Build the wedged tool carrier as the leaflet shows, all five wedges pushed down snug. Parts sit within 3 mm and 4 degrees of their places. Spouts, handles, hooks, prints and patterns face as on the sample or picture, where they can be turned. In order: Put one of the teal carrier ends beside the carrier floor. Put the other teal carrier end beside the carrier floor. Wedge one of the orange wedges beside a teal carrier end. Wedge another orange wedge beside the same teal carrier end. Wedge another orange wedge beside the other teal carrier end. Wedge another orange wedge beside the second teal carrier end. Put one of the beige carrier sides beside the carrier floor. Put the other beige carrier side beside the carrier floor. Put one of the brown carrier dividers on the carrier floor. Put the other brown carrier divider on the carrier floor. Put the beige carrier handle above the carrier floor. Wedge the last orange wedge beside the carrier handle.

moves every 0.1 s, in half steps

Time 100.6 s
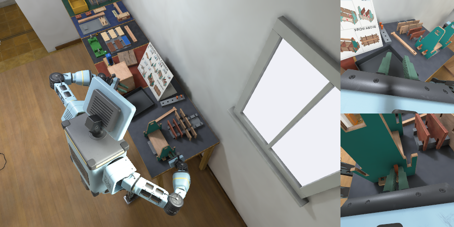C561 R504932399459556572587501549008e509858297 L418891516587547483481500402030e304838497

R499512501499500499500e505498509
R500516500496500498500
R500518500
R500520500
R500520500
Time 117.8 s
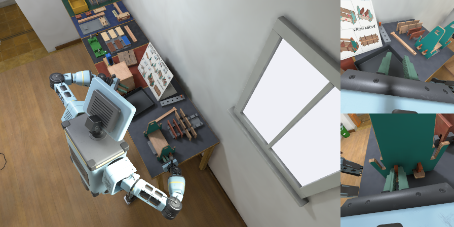C561 R492936392458554573587500550008e507858292 L418891515587547483481500402030e305838497

R499520501497502497500
R500520503496500498500
R500522503
R499522501
R499522501
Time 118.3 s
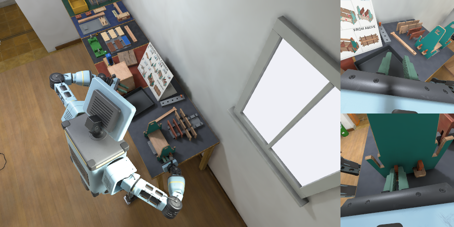C561 R492938392458555573587500550008e507859293 L418891515587547483481500402030e305838497

R500522500
R500528500
R499532501
R499538501
R503502500500500500500
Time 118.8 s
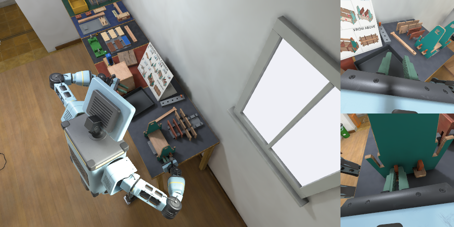C561 R491939392457552574587500550008e507861293 L418891515587547483481500402030e305838497

hold
hold
R501500501
hold
L500502500
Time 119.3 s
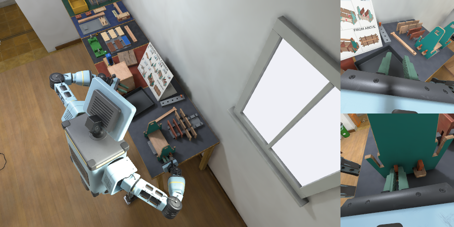C561 R492939392457553573586500550008e507860293 L418891516587547483481500402030e305838496

R501500501500500500522
hold
hold
hold
hold
R505488490
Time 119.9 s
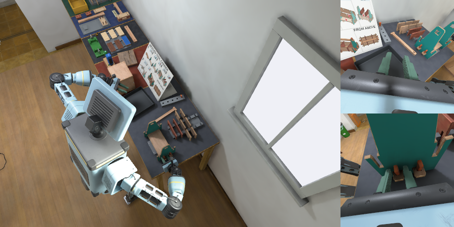C561 R492938393457553573586500550030e507860293 L418891516587547483481500402030e305838496

R511470479
R527454479499502499500
R546448488496502498497
R563452513492502497500
R573464539486502494500
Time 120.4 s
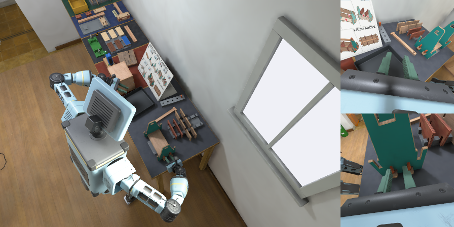C561 R502927390460557572587500549027e506853288 L418891515587547483481500402030e305838496

R573472558483502491500e537476559 L501502501
R569476567483502491500e540472574
R561480577483502491500
R552488582481502490500
R544498587482502492500
